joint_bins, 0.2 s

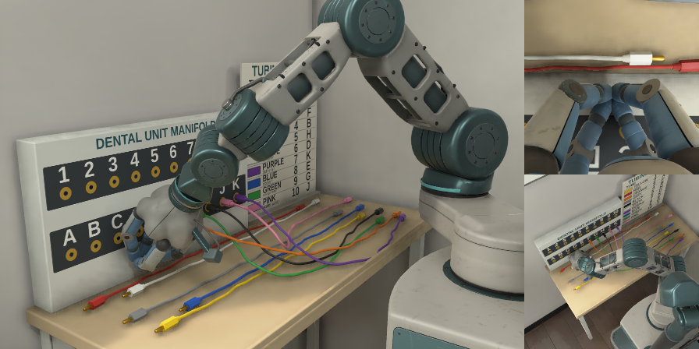R joints 49 -106 39 101 35 12 -4, 594 186 875, 67 0 -74, 52 71 47, 2, tips 0 -11 158, 11 0 159, 0 10 159, -11 0 159. Torso joints 561. Camera -70 745 1212, 58 -79 -23, -81 -59 -1

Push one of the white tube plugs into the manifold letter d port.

127 129 135 128 127 122 133 0 128 128 128 128 128 128 128 128 128 128 128 128 128
